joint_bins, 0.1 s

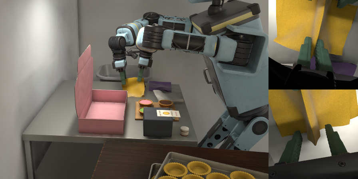R joints 119 19 -108 80 107 -80 -120, 519 -95 54, -19 1 -98, 6 100 0, 44. L joints 121 -1 -104 94 84 -76 93, 438 -85 73, 19 -1 -98, -6 -100 0, 10. Torso joints 433. Base. Camera 460 1450 580, 0 -94 -35, -100 -1 3

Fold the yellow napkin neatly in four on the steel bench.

127 128 128 128 127 129 128 108 128 128 128 128 128 128 128 12 128 128 128 128
